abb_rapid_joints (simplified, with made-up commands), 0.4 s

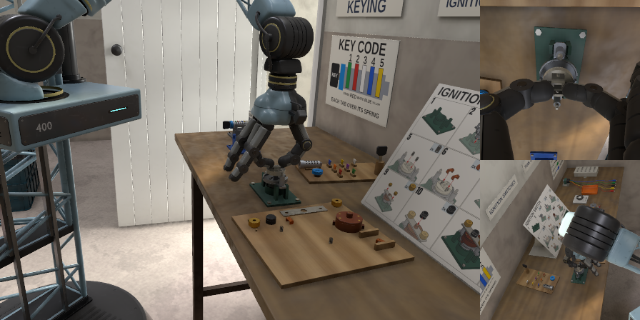R joints -68 46 -58 119 55 50 110, 564 226 70, -3 1 -100, -70 -72 1, 9, tips 0 -20 158, 30 103 173, 0 13 160, -30 100 175. Torso joints 468. Camera 887 -555 376, -44 83 -33, 88 48 3
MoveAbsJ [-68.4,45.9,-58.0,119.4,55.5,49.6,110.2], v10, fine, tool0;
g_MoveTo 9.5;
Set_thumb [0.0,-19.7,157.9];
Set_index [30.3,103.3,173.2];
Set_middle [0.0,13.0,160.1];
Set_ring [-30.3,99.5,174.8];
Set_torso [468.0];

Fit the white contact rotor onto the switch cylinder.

MoveAbsJ [-68.1,46.2,-57.4,119.6,56.1,49.1,109.7], v20, fine, tool0;
g_MoveTo 0.0;
Set_thumb [0.0,-14.0,154.8];
Set_index [30.3,108.3,169.7];
Set_middle [0.0,4.9,156.1];
Set_ring [-30.3,99.4,174.9];
